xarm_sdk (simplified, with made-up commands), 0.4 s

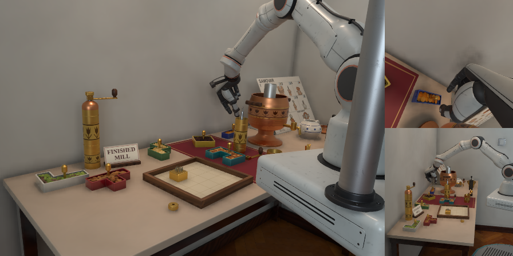R 859 -143 122, -1 -44 -90, 100 -1 0, 25, tips 21 34 177, 22 99 178, 9 62 106, -14 57 94, -30 56 85. Camera -392 597 407, 89 -38 -25, -38 -92 4
arm.set_servo_cartesian([859.1, -142.9, 121.8, -179.7, 26.1, 89.4])
arm.set_gripper_position(153)
arm.move_thumb(21.4, 34.4, 176.7)
arm.move_index(21.6, 98.8, 178.1)
arm.move_middle(8.9, 61.9, 105.6)
arm.move_ring(-14.0, 56.9, 93.8)
arm.move_little(-30.0, 55.7, 84.5)

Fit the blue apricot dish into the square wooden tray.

arm.set_servo_cartesian([867.5, -154.0, 72.0, -180.3, 26.8, 89.2])
arm.set_gripper_position(156)
arm.move_thumb(21.5, 34.4, 176.7)
arm.move_index(20.8, 98.5, 178.2)
arm.move_middle(8.7, 62.3, 105.5)
arm.move_ring(-14.1, 56.9, 94.0)
arm.move_little(-30.4, 55.7, 85.2)
